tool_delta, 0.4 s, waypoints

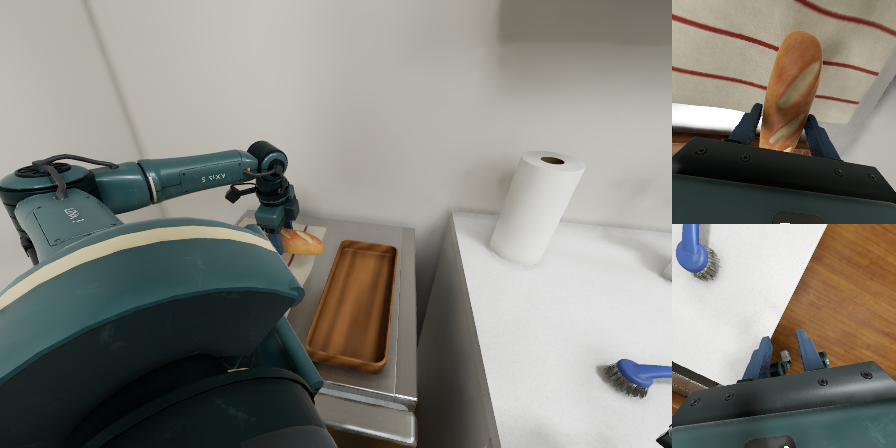R 367 399 95, 21 97 12, 47 0 -88, 35. L -122 422 566, 3 99 16, 22 -16 96, 59. Base. Head 58 34. Camera 1371, 0 56 83, 100 0 0

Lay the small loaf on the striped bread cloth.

R500500500 L571436513501500501498 B500500500 E499500
